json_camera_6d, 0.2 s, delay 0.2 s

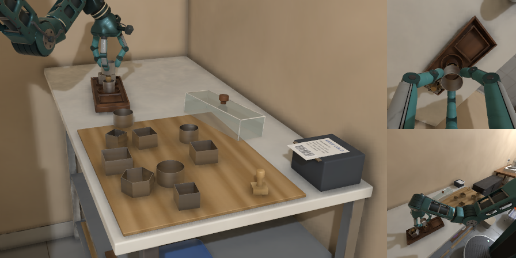R -270 -206 1512, -2 92 40, -89 17 -43, 40, tips 0 -27 152, 25 14 152, -25 14 152. Camera 541, 2 -91 -40
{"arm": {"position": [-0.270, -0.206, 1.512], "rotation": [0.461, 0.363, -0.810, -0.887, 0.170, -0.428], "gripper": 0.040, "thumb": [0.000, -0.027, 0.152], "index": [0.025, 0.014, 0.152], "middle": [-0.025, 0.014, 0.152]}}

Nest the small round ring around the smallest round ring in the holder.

{"arm": {"position": [-0.271, -0.188, 1.520], "rotation": [0.460, 0.381, -0.802, -0.888, 0.170, -0.428], "gripper": 0.025, "thumb": [0.000, -0.021, 0.150], "index": [0.018, 0.010, 0.149], "middle": [-0.016, 0.009, 0.149]}}
